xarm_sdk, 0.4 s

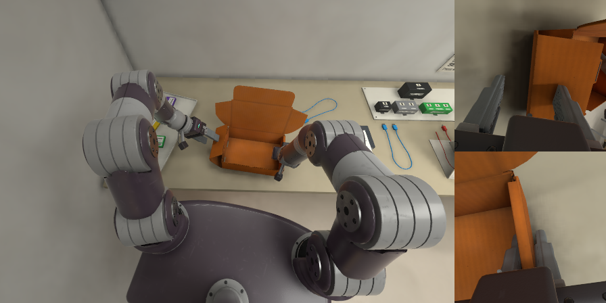R 475 -120 25, 53 -1 -85, 3 -100 3, 15. L 449 187 75, 16 -62 -76, -6 -78 62, 62. Base. Camera 4 15 824, 47 10 -88, 22 -98 0
right.set_servo_cartesian([475.2, -120.4, 25.5, 177.7, -31.7, 3.1])
right.set_gripper_position(137)
left.set_servo_cartesian([449.1, 186.7, 75.1, 140.8, -9.1, 3.3])
left.set_gripper_position(558)
base.move(0.0, 0.0, 0.0)

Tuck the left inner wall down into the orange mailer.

right.set_servo_cartesian([475.6, -121.1, 19.0, 177.4, -32.4, 2.9])
right.set_gripper_position(127)
left.set_servo_cartesian([448.6, 141.3, 73.0, 136.3, -10.5, 2.8])
left.set_gripper_position(557)
